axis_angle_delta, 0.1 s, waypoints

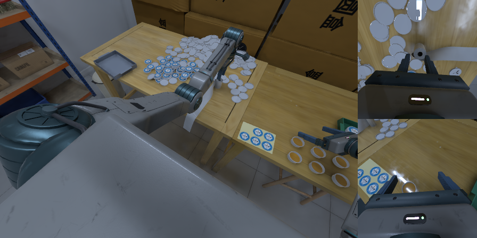R 655 -305 78, 56 54 -63, 71 -71 2, 110. L 775 181 80, 0 0 -100, -100 8 0, 39. Camera 113 37 602, 45 30 -84, 55 -84 0

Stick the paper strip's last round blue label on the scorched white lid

right position: 0.0 0.0 0.0; rotation: -0.76 -0.65 -0.02 0.1
left position: 1.0 0.3 0.0; rotation: 0.00 0.00 1.00 22.1; gripper: 3.6
